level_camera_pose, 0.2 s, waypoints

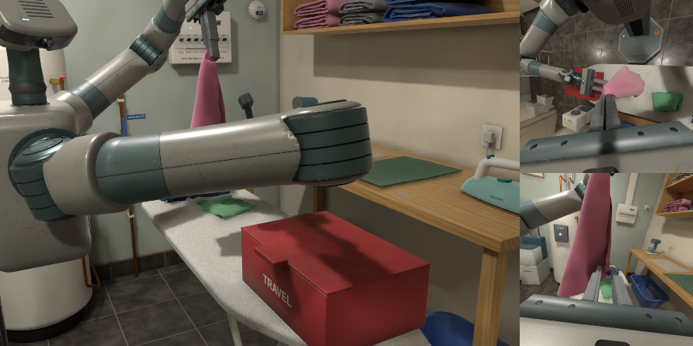R -78 214 1139, -32 17 93, 95 1 33, 21. L -115 8 1180, 14 90 -41, -59 41 69, 2. Base. Camera 1369, 0 25 97, 100 2 0
R481553535468517593595501533021 L471502545514590459441541569002 B500500500

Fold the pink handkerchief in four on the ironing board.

R479554538470517594595501530021 L471502545514590459441541569000
